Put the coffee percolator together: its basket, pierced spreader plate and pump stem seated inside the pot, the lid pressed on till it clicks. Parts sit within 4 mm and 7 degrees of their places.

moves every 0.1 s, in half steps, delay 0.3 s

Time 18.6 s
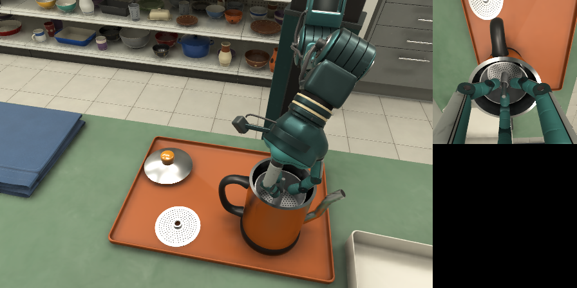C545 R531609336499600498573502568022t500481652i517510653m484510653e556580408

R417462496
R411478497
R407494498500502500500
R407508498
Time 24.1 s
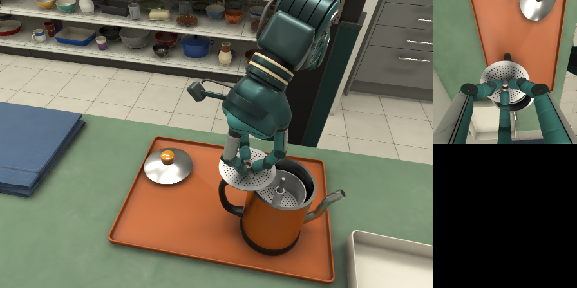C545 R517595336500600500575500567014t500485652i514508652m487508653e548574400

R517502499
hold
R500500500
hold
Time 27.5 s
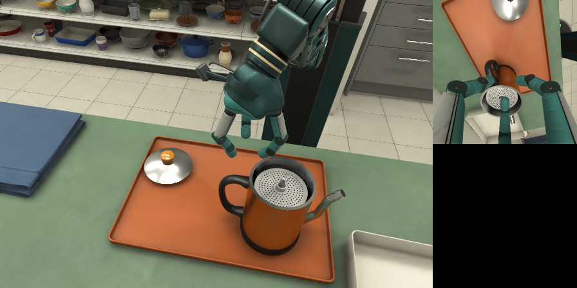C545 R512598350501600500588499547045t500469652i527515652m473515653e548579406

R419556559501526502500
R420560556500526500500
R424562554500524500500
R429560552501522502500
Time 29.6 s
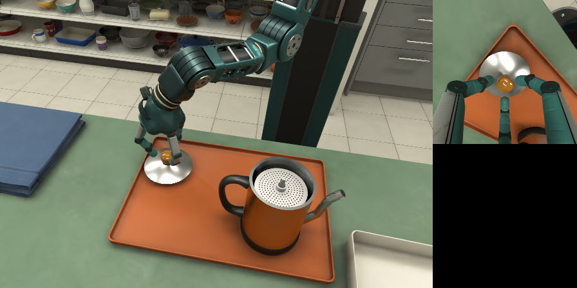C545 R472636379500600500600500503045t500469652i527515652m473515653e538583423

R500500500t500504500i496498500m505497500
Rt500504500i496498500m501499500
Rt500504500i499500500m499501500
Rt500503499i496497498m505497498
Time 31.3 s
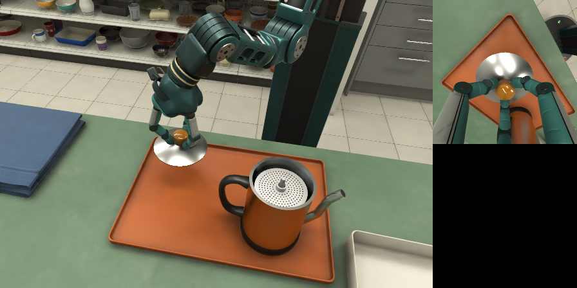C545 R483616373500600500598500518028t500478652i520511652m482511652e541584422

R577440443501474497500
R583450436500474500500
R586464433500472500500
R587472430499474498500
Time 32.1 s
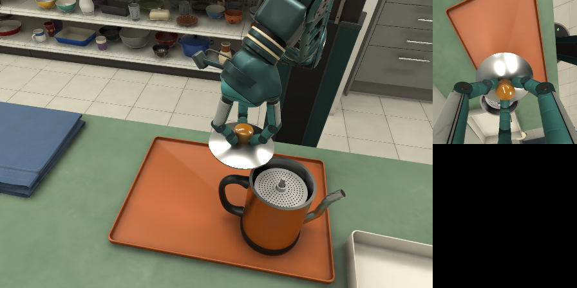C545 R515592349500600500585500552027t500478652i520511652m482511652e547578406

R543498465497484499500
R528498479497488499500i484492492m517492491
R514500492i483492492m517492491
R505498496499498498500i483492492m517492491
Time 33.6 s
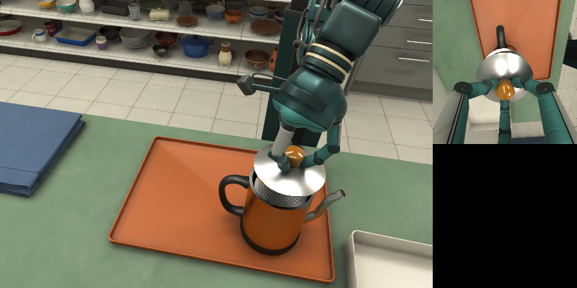C545 R532592335500600500573500568027t500478652i520511652m482511652e555575398

R496526502i483493492m517492491
R498522501i483493492m517492492
R500520500i483493492m517492492
R500522500i483493492m517492492
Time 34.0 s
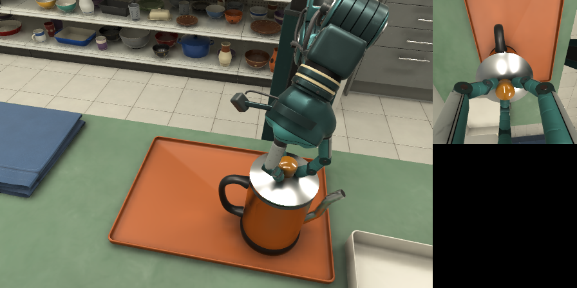C545 R531599336503600502573497568027t500478652i520511652m482511652e554576401

R500526500i483493493m517492492
R500532500
R500532500
hold
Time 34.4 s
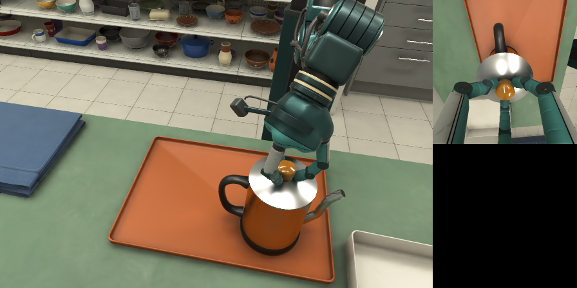C545 R531601336502600501573498568027t500478651i520511652m482511652e554577402

R500520500
R498510501
R498500501
R498494501
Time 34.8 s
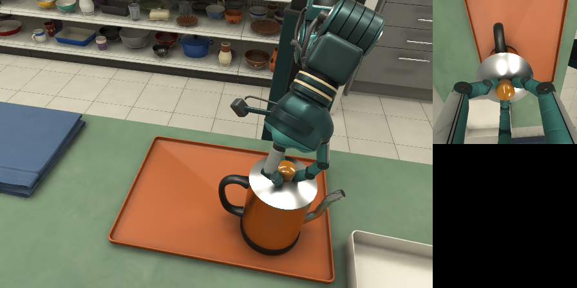C545 R531601336502600501573498568027t500478651i520511651m482511652e555577402

R500492500
hold
hold
R498496501t500506498i492495496m508495496
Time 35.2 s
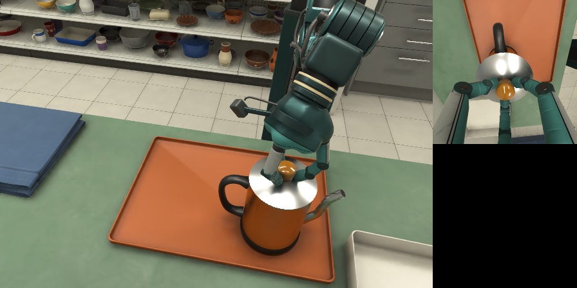C545 R531601336503600502573496568027t500478651i520511652m482511652e554577402

R498500501t500501500i499500500m501500500
Rt500499500i501500500m499500500
Rt500498500i501501500m499501500
Rt500498499i502501499m499501499
R500496500t500497499i502501499m498501499
R500478500t500494500i506503500m493504500
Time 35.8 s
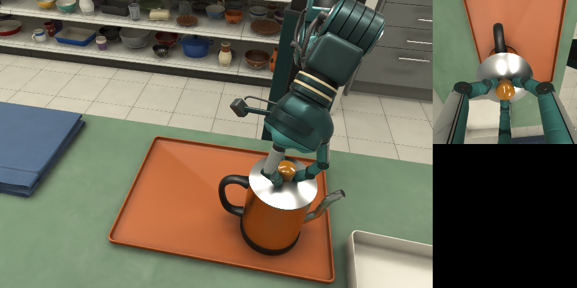C545 R531601336502600502573497568030t500477652i521512653m480511653e554577402

R501458502m492504500
R502434504t500496501m495503500
R504420509t500497501i503502500m497502500
R510424526t500492501i507504500m494503500
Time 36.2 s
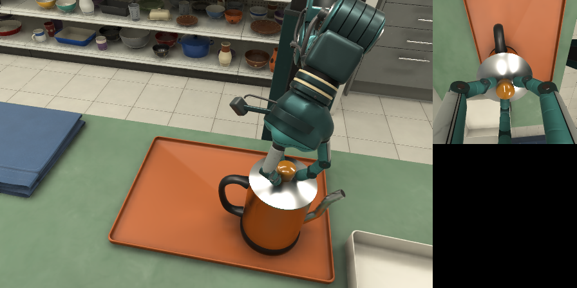C545 R531599336502600502573497568037t500473651i523513652m477513652e554576401

R515440548t500487500i511506500m490506500
R519464555t500484500i513508500m487507500
R513484538t500489500
R505498515
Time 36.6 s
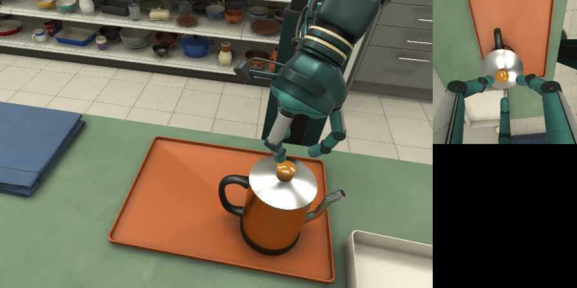C545 R532584338502600501573497568049t500467652i529517652m471517652e553573396

R501502502
hold
hold
hold
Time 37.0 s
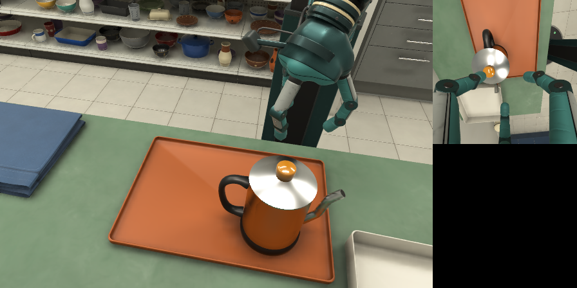C545 R534579346502600501573497568078t500452653i541524652m459523652e554574397

hold
hold
hold
hold
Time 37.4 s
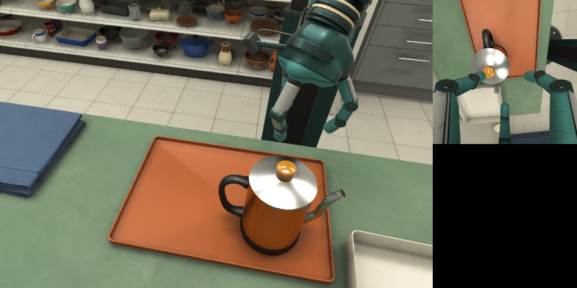C545 R534580346502600502573497568079t500452653i541524652m459524652e554574397

hold
hold
hold
hold
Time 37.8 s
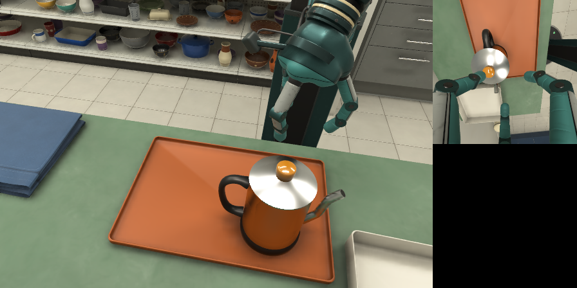C545 R534580346502600502573497568079t500452653i541524652m459524652e554574397

hold
hold
hold
hold
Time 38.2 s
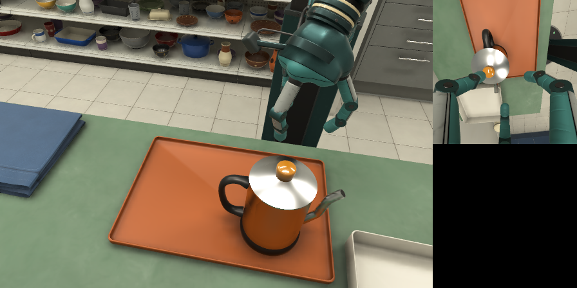C545 R534580346502600502573497568079t500452653i541524652m459524652e554574397

hold
hold
hold
hold
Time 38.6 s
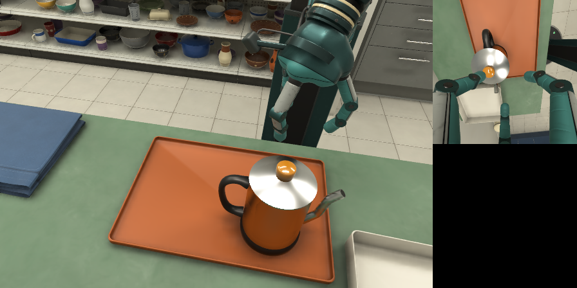C545 R534580346502600502573497568079t500452653i541524652m459524652e554574397

done
